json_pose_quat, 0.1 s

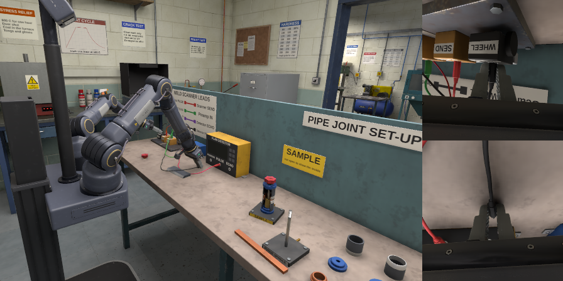R 599 -56 865, 50 4 -87, -8 100 0, 10. L 659 529 921, 76 -44 -48, 50 87 -1, 10. Base. Camera -168 -1135 1401, 59 76 -28, 79 -61 3
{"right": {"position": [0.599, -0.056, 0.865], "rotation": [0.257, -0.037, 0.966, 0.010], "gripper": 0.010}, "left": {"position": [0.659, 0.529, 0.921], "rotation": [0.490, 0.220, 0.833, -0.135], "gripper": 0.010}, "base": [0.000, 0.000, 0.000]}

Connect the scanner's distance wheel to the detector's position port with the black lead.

{"right": {"position": [0.599, -0.055, 0.869], "rotation": [0.259, -0.030, 0.965, 0.009], "gripper": 0.000}, "left": {"position": [0.658, 0.529, 0.919], "rotation": [0.486, 0.220, 0.834, -0.136], "gripper": 0.000}}
